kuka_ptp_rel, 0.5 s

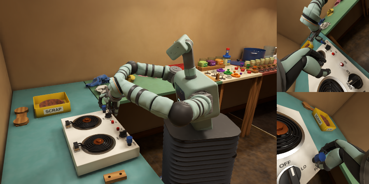R joints 109 35 -80 86 114 -130 164, 588 -58 98, 0 0 -100, 70 -71 0, 24, tips 11 21 104, 21 57 105, 6 58 105. L joints 101 79 -68 101 140 -75 -2, 528 182 182, 0 0 -100, -38 93 0, 22, tips 13 -22 104, 17 -57 106, 3 -57 106. Torso joints 165. Base. Camera 524 1108 663, -11 -92 -37, -99 12 1

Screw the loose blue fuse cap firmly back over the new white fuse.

R: PTP_REL {A1 -11.96, A2 5.85, A3 14.75, A4 10.97, A5 -19.32, A6 10.06, A7 -33.09}
R: GRIP(34.5)
R: SET_thumb({thumb_x 0.3, thumb_y -6.1, thumb_z 0.2})
R: SET_index({index_x -0.8, index_y 5.4, index_z 0.2})
R: SET_middle({middle_x -0.4, middle_y 6.7, middle_z 0.3})
L: PTP_REL {A1 0.18, A2 0.03, A3 0.04, A4 -0.01, A5 0.09, A6 -0.15, A7 0.12}
L: GRIP(22.5)
SET_torso({t1 -0.9})
